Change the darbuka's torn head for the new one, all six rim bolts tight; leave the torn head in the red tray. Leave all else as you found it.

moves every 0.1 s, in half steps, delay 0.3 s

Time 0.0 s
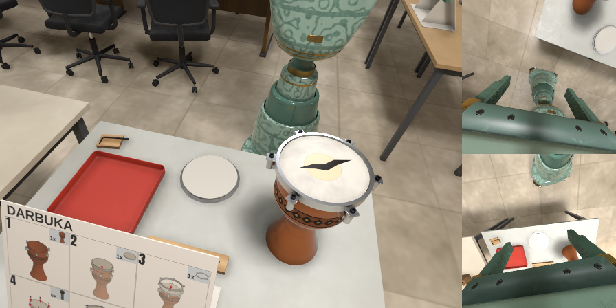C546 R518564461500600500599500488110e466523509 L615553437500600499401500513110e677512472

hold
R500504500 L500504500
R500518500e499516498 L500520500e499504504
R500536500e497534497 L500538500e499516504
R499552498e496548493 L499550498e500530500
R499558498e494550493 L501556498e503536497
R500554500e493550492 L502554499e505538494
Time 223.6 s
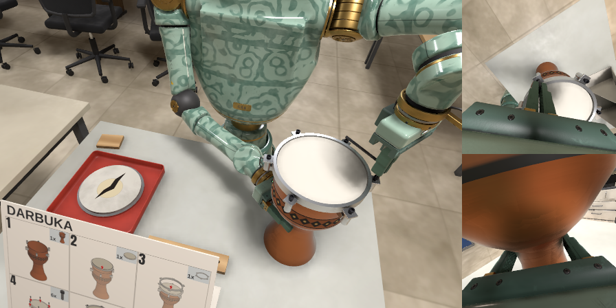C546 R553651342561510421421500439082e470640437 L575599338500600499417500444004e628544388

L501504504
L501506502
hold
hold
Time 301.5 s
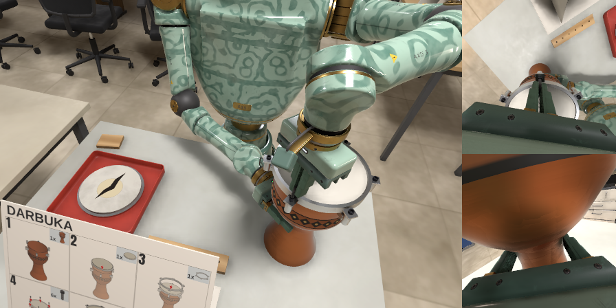C546 R553651342561510421421500439082e470640437 L535600325499600500447500585004e593546369

L501498502
L501492502499498498500
L501490504499480498500
L499494504500466500500
L499504504500474500500
L499512502500490500500
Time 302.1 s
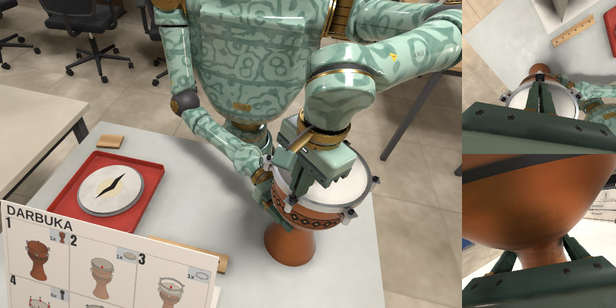C546 R553651342561510421421500439082e470640437 L535599325500600500446500584004e593545369

L501510502
hold
L501510502502500499500
hold
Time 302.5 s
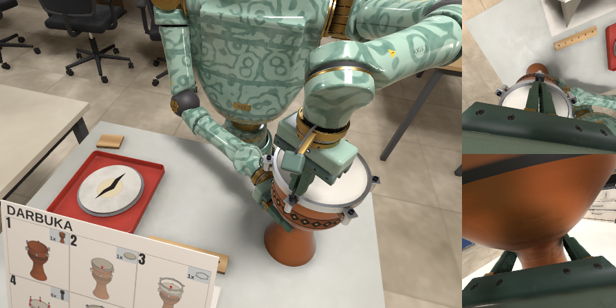C546 R553651342561510421421500439082e470640437 L534599326500600499433500574004e592544370

L501508502
L501502502
L501496502502496499500
L499494502502466499500
L497494505500436500500
L495498506499420498500
L495500506500422500500
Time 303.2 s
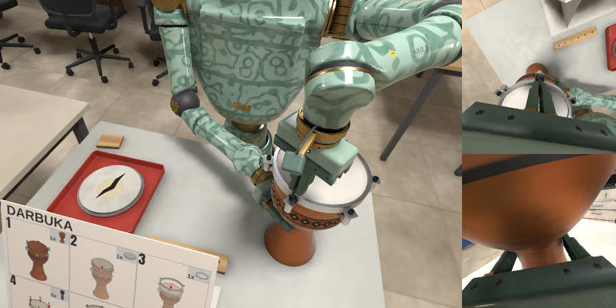C546 R553651342561510421421500439082e470640437 L534599326500600500430500572004e592543370

L496502501500450500500
L499508502500480500500
hold
hold
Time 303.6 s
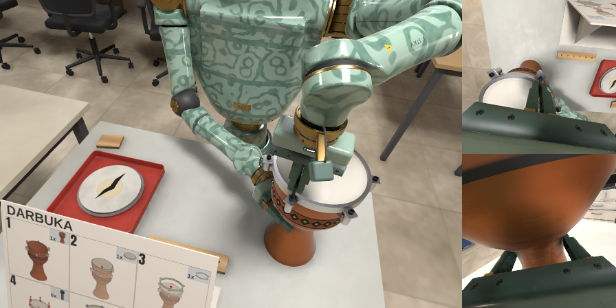C546 R553651342561510421421500439082e470640437 L534599326500600500405500531004e590539371

hold
L502500501500520500500
L504496501500536500500
L504500501502530499500
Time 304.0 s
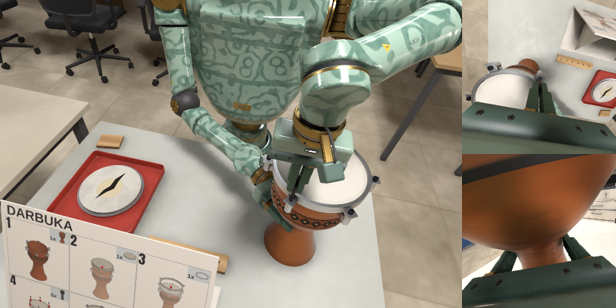C546 R553651342561510421421500439082e470640437 L533599326500600500403500522004e590539371

L502504501
L501506502
hold
hold
